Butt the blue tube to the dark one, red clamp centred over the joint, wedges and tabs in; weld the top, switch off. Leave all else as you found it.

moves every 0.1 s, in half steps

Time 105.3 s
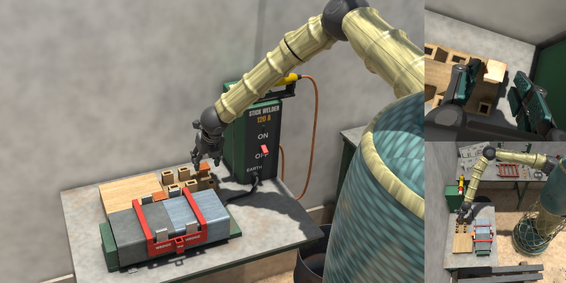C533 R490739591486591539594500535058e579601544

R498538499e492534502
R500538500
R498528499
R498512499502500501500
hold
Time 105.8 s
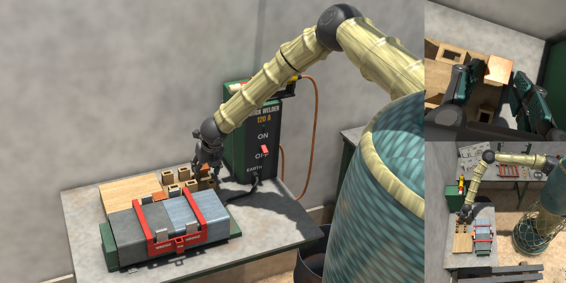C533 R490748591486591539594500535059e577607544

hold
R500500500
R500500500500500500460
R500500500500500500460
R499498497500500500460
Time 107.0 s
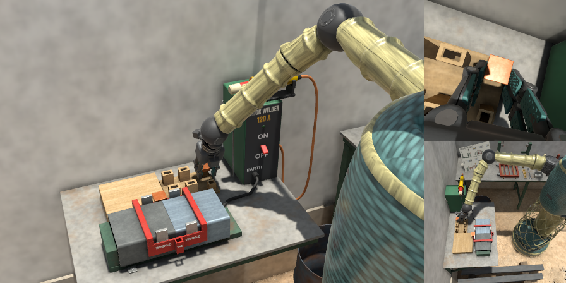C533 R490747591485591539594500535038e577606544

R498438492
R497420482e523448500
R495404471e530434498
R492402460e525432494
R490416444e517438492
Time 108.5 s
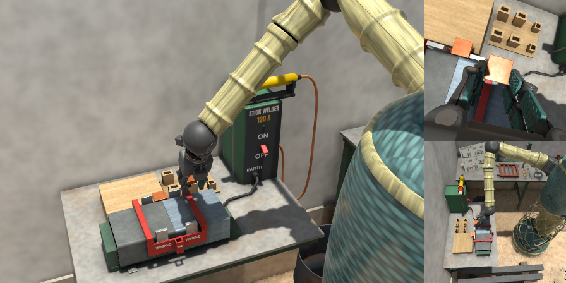C533 R481717531486591539594500535038e569580537

R484498391
R483498392e446504478
R483500392e444508477
R484502398e442508473
R486508406e443514474
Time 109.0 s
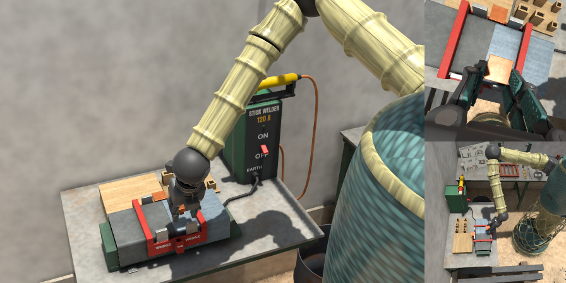C533 R476717502486591540594500535038e553580530

R488522429e450520478
R492534457e460526484
R497536479e475530494
R499528490
R500514496
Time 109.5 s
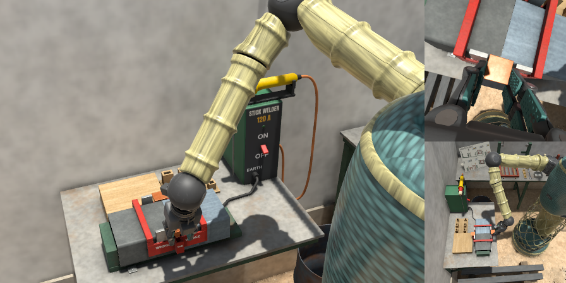C533 R474725490486591539594500535038e544587526

hold
hold
hold
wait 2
R502498501
R505498503500498500500
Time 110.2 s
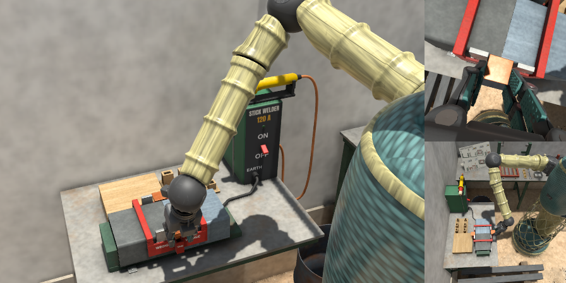C533 R475726490486591539594500535038e544588526

R504500505498498499500
R503504502
R502508501
R500510500
R500508500
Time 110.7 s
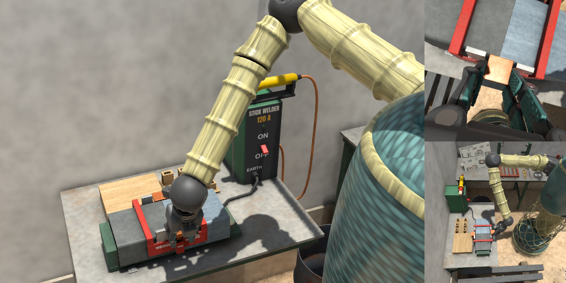C533 R475727491486591538593499536038e544589527

R500508500
R500508500
R501510498
R501510498
R500510500
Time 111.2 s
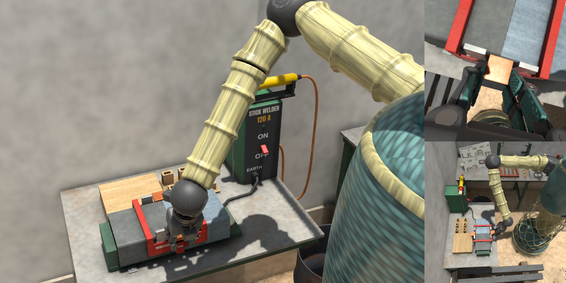C533 R475730491486591538593499536038e543591527

R500508500
R501508498
R501510498
R500510500
R500508500
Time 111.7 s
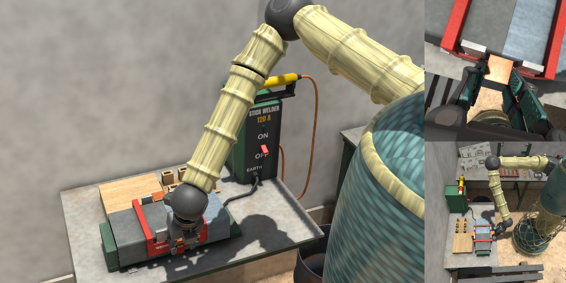C533 R475733491486591538593500536038e542593527

R500508500
R501506498
R500498500500500500500
hold
hold
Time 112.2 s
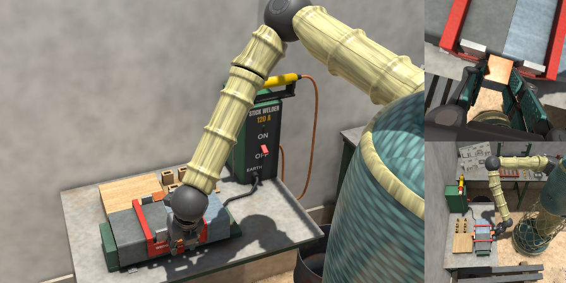C533 R475734491486591538593500536038e542593527

hold
hold
hold
R500500500500500500510
hold
hold
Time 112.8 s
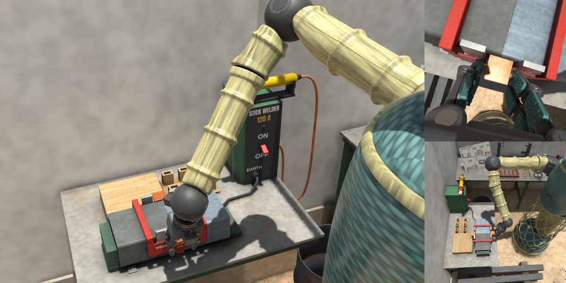C533 R475734491486591538593500536049e542593527

hold
hold
R500486496
R499466494
R500442493
R501426491
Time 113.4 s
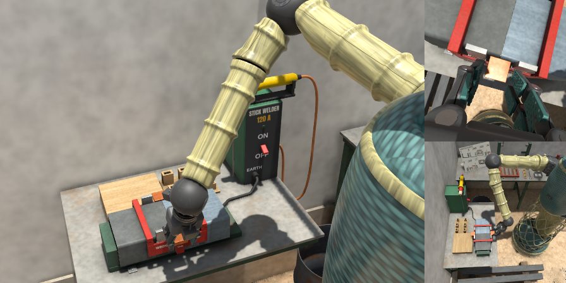C533 R475727490485591538593500536049e544588526

R510432506e535448508
R523450527
R540478553
R554498576
R563510587e586498540
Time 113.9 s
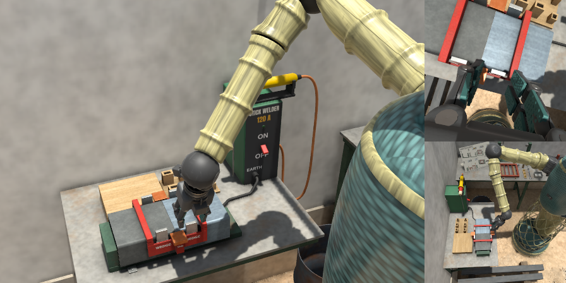C533 R484716501486591538593500536048e558578531

R563512587e589504539
R562514589
R562512589
R565510588
R565506588
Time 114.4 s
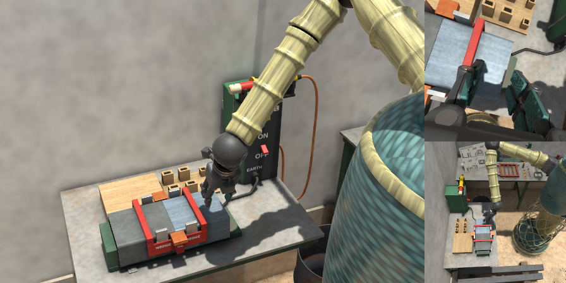C533 R501719525485591538593500536048e582578540

R567502585
R568496583
R568488580
R569482581502502501500e597490504
R570482580e596492501
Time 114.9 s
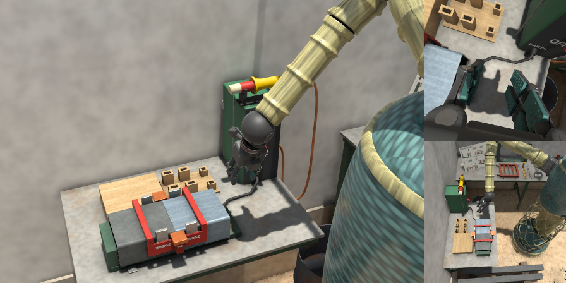C533 R520718548485591538593500536048e607575543

R573482579
R572480581
R570482577
R559484568
R545488549
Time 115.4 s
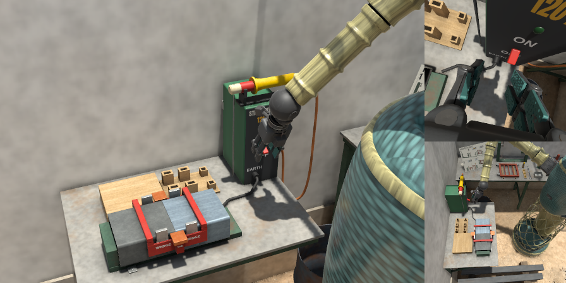C533 R539713570485591539594501535048e629572541

R525492528
R508496510
R499498502503500499500
hold
R499498497
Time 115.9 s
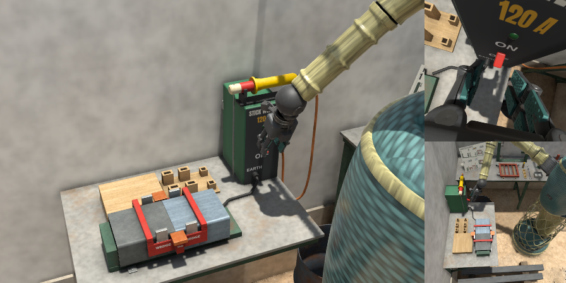C533 R542712574485591539594500535048e632572540

hold
R498508503
R496522510
R495540516
R495552523
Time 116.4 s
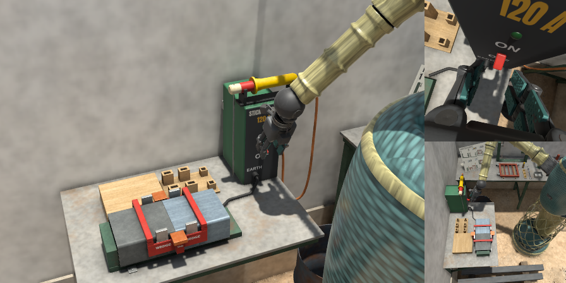C533 R542717576485591540594500535048e629575542

R496546521
R496530514
R497514505
hold
hold
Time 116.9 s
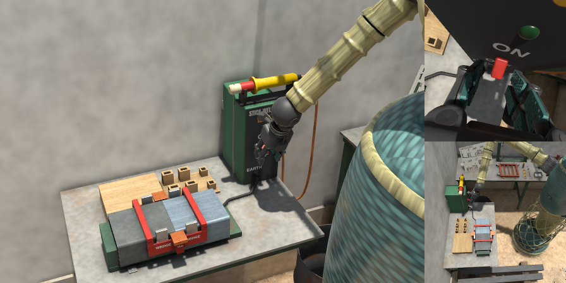C533 R541725579485591540594500535049e626580544

R499500497500500500460
R501500498500500500460
R501498498500500500460
R498498499500500500467
hold
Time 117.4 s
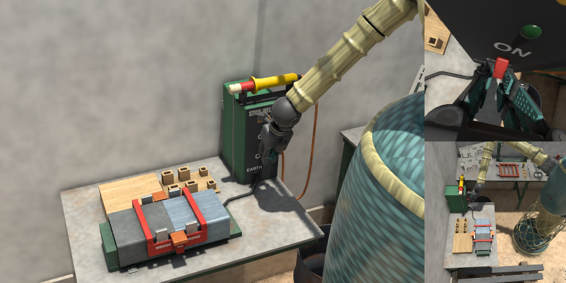C533 R541725579485591539594500535017e626580544

hold
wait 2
R501492498
R502486497
R503480495
R502474497
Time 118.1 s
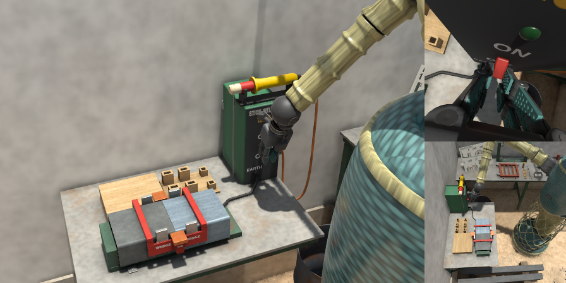C533 R541725579485592537594501535017e625579544

R500468496
R499464497
R500466500
hold
R499488506
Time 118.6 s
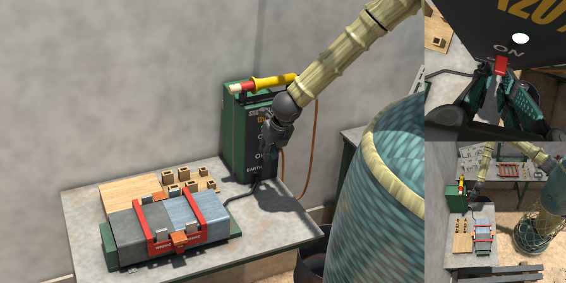C533 R541721578485591538593500535017e626577543

hold
R500500500500500500500
hold
hold
hold
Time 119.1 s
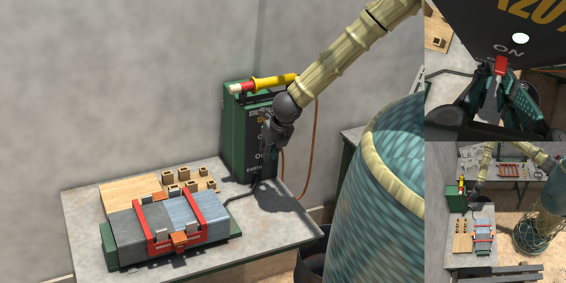C533 R541721578485591538593500536017e627577543

hold
hold
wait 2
R500500500500500500519
hold
hold
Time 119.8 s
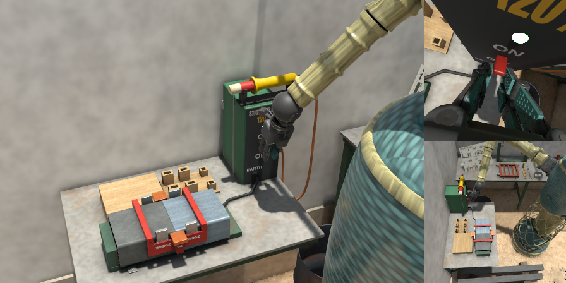C533 R541721578485591538593500536029e627577543

hold
hold
R500486493502500501500
R503468488
R508450479503500499500
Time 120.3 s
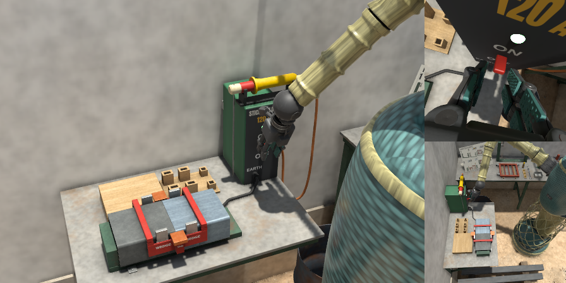C533 R541718577485591539593501536036e629575542

R512434470502498497524
R513424468501490494500
R512416477503482492500
R512412489503474488500
R511408497504470486500
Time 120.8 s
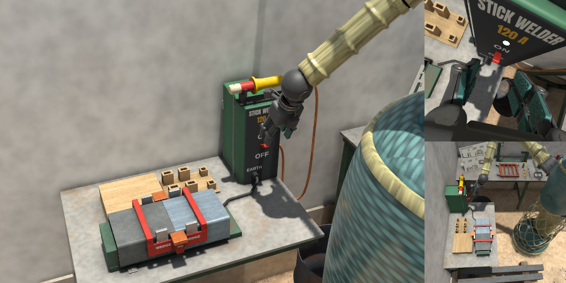C533 R545697571485591539588494547060e637559534

R509406501504468486500e511420453
R509406501505466484500e512422451
R512408500505468484500e513428449
R511408502505468484500e517436450
R508418505503466483500e519450455
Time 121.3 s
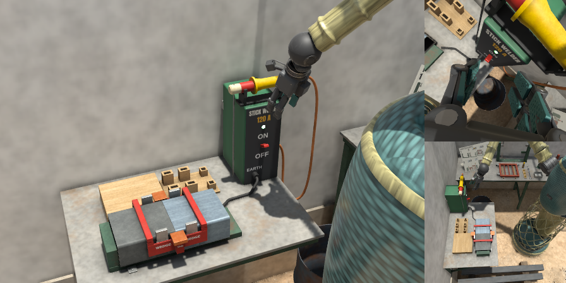C533 R549672571485591539568481571060e642539520

R505432510503466483500e516466467
R501452517505468484500e512482481
R495470523507468485500e503494495
R493486526506468487500
R491492530506468487500
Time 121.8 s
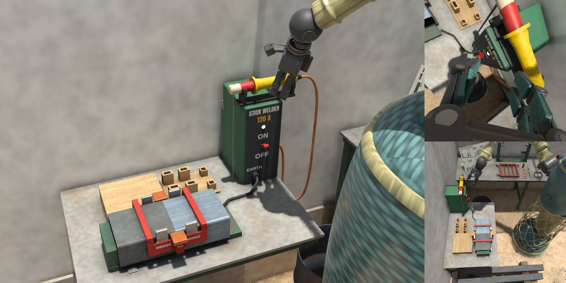C533 R549660576485591539539470587060e645535516

R491494530507468485500
R491494530507468485500e494510510
R492494528506468487500e500514512
R494494529506468487500e498512511
R494494529507468485500e496512510
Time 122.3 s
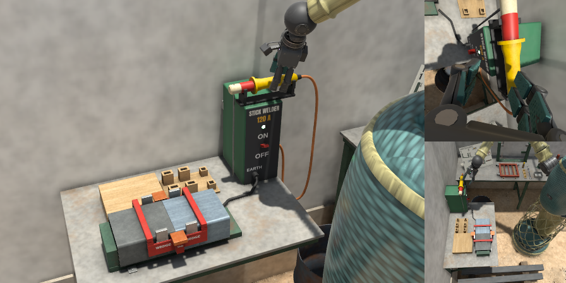C533 R546659585485591539507462592060e643538519

R493494531507466485500
R491494530506466487500
R491492530506468487500
R492494524505474489500
R494496517504480490500
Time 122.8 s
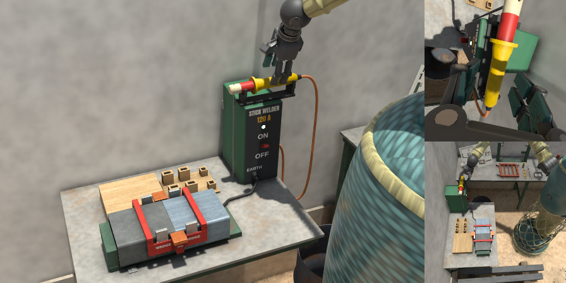C533 R544658593485591539474458587060e642541521

R496498510503488495500
hold
hold
R499498497500500500500
hold
hold
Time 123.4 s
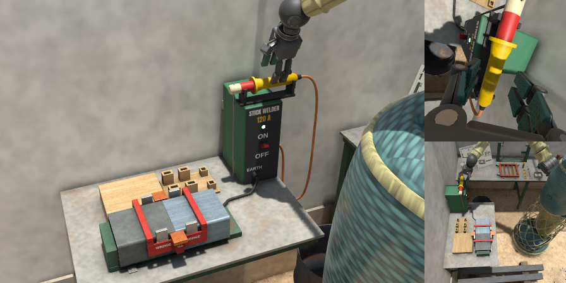C533 R544657594485591539468458585060e642541522

R497506501e501508506
R495518504
R493536512
R489552517
R488554519e471524524
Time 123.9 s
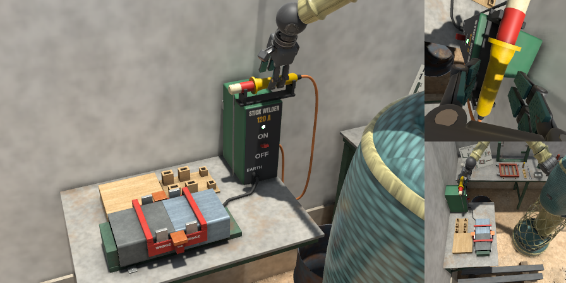C533 R542665597485591539468458585060e637545525

R490546515e477524521
R494532510
R496518507
R496508502
R498502499
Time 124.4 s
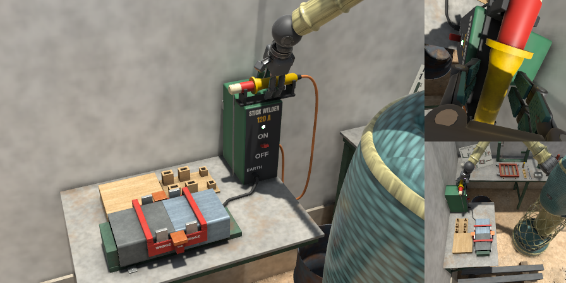C533 R541673600485591539469458585060e633549529

hold
R501498498500500500460
R499498497500500500460
R498498499500500500460
R498498499500500500460
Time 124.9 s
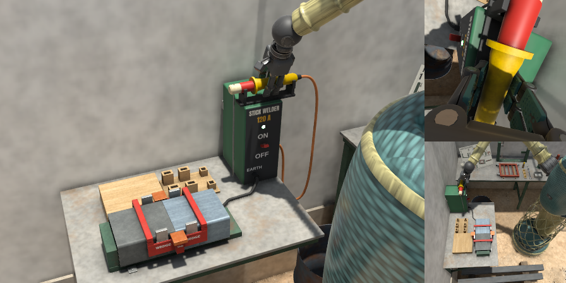C533 R541673600485591539469458585031e633549529

R499500497500500500469
hold
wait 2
R499488497
R499476497
R499456497e518488490
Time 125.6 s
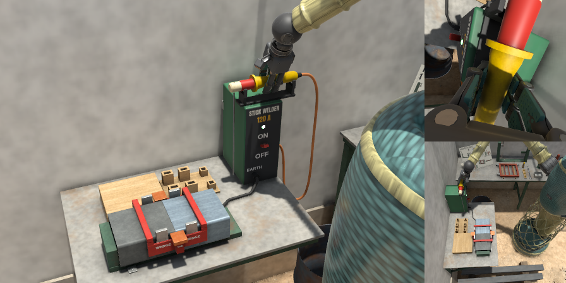C533 R541670600486591539468458585031e633548528

R500444493e524484484
R499432478e527474477
R499428460e528466470
R498424440e528458463
R496426424e524454458
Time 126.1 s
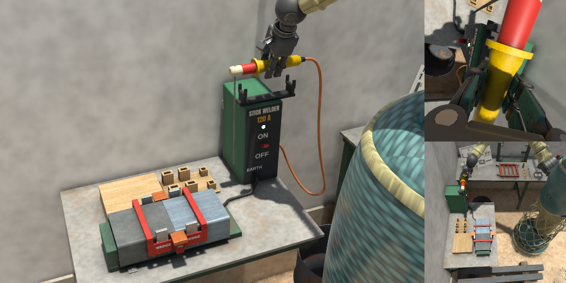C533 R541653590485591539469458585031e641540521

R487436416e514454459
R478450411e500456462
R466470408e480458468
R456482404e465458473
R451492401e454460476
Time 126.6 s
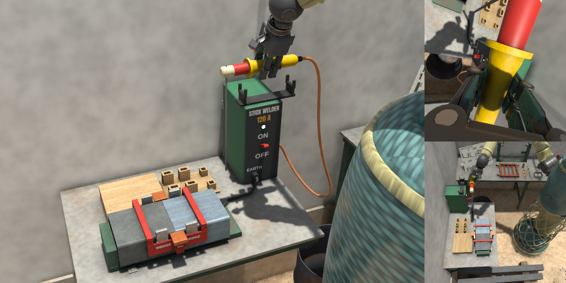C533 R533644566485591540469458585031e639528512

R450496400e447464476
R450498400e442466476
R448496402e442468476
R448496402e439468473
R448496402e437470472
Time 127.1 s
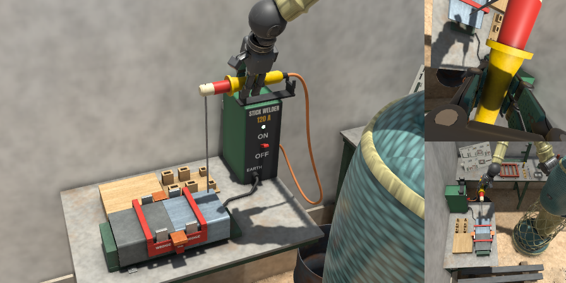C533 R519644539485591540469458585031e623518504

R449496400e435472471
R448498402e432474469
R451500408e432478469
R454504419e434484473
R457516440e435494483
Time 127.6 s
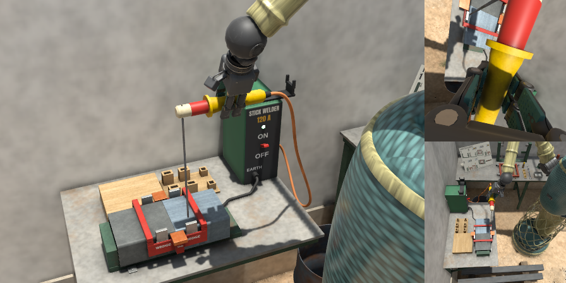C533 R506645515486591540468458585031e603511496

R463524461e440502493
R473522479e454506497
R482516487e469506500
R493506493
R500500496
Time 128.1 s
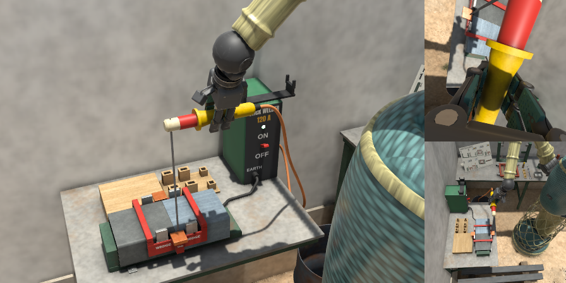C533 R500650510485591539468458585031e592511495

R501498498500500500500
hold
hold
hold
R500498496
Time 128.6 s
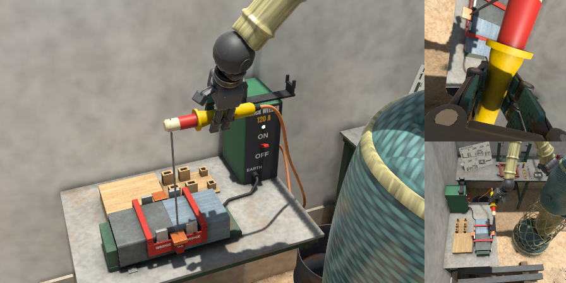C533 R500651511485591539468458585031e592511495

R500500496
R500504496
R501506494
R500504496
R499502497
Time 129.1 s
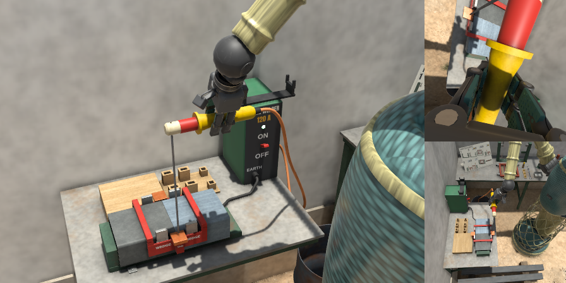C533 R501653510485591539468458585031e590512494

R499500497
R499500497
R499502497
hold
R501500498
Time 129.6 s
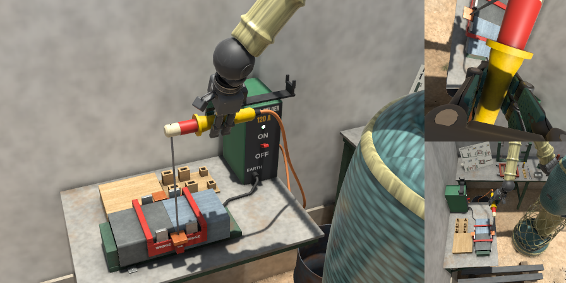C533 R500654510485591539468458585031e589512494

R501502498
R499502497
R499502497
R501496498
hold
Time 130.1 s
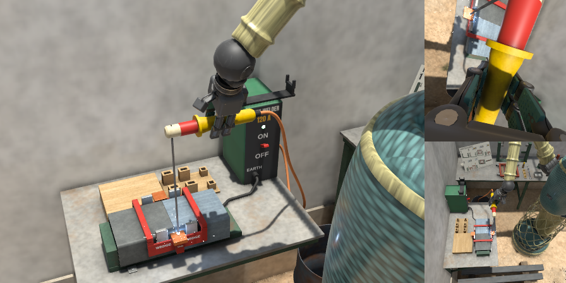C533 R501654510485591539468458585031e589512495

hold
hold
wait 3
R498498499
R498500499
R498502499
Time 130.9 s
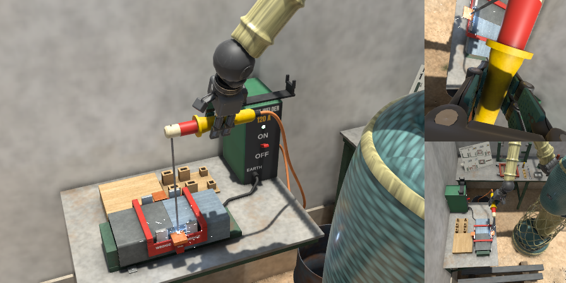C533 R500655510485591539468458585031e588512495

R498500499
R498498499
R498498499
R498500499
R498500499
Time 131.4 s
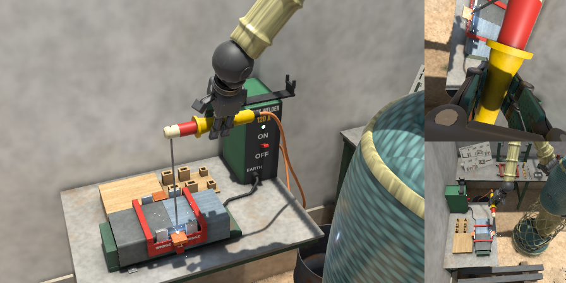C533 R500656510485591539468458585031e587513495

R498500499
hold
R500498500
R500498500
R498500499
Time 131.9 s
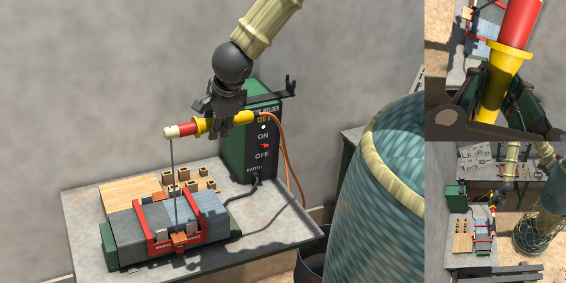C533 R500656511485591539468458585031e587513495

R498500499
hold
R500498500
R500498500
R499500502
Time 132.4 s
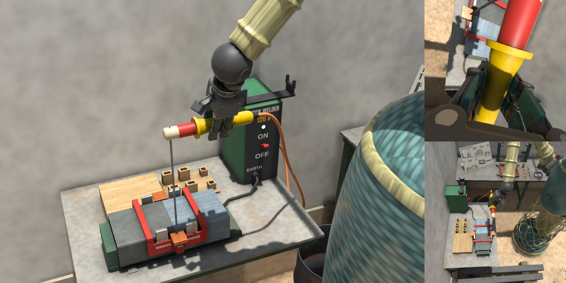C533 R499657511485591539468458585031e586513495

hold
hold
R498500499
hold
R501496498
hold
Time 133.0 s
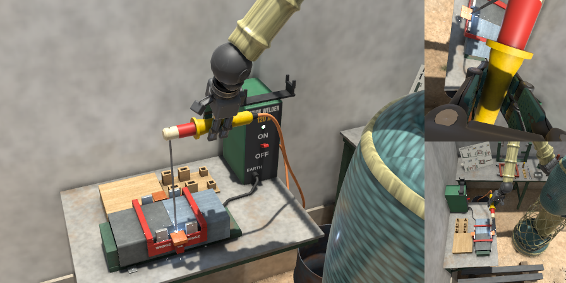C533 R499657512485591539468458585031e586514496

hold
hold
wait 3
R499498497
R498500499
R500500500
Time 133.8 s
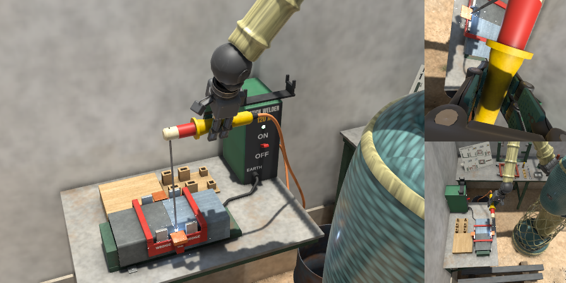C533 R499658512485591539468458585031e586514496

R500500500
R500500500
R500500500
hold
R498498499
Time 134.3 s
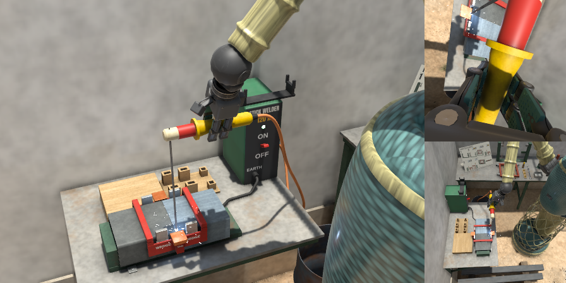C533 R499658512485591539468458585031e585514496

R500500500
R500500500
hold
R500498500
R500500500
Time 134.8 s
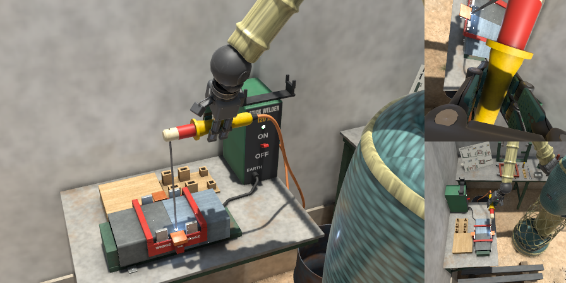C533 R499659513485591539468458585031e585514496

hold
R498498499
R498498499
R500500500
R499500502
